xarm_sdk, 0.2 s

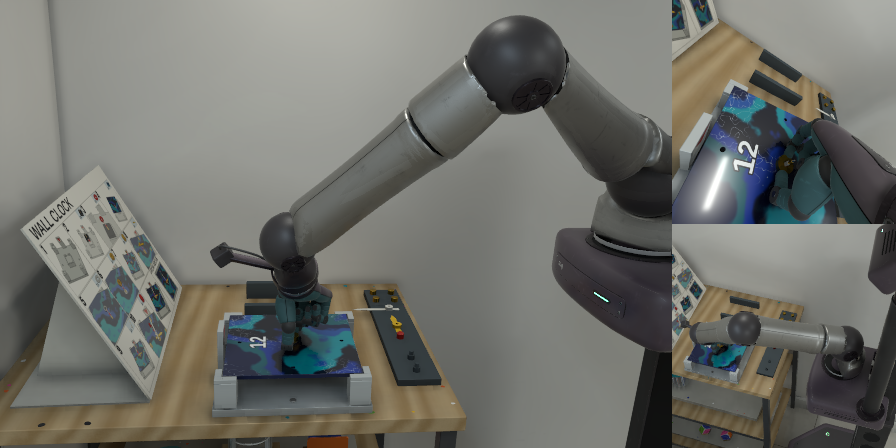R 551 -86 894, 1 0 -100, -27 -96 0, 9, tips 18 30 106, 18 62 107, 7 45 62, -10 43 56, -22 42 51. Base. Camera 599 789 1352, -12 -95 -28, -99 11 4
arm.set_servo_cartesian([551.4, -86.3, 893.5, -179.9, -0.6, -15.6])
arm.set_gripper_position(76)
arm.move_thumb(17.6, 30.1, 106.2)
arm.move_index(17.9, 62.2, 107.2)
arm.move_middle(6.6, 45.2, 62.5)
arm.move_ring(-9.8, 43.4, 55.5)
arm.move_little(-21.9, 41.8, 50.5)
base.move(0.0, 0.0, 0.0)

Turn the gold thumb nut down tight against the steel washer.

arm.set_servo_cartesian([552.1, -84.9, 892.9, -179.9, 0.1, -54.1])
arm.set_gripper_position(0)
arm.move_thumb(18.4, 40.0, 101.5)
arm.move_index(19.9, 50.6, 102.0)
arm.move_middle(6.6, 44.8, 62.7)
arm.move_ring(-9.9, 43.6, 55.4)
arm.move_little(-21.2, 41.1, 51.2)
base.move(-0.3, -0.2, 0.0)
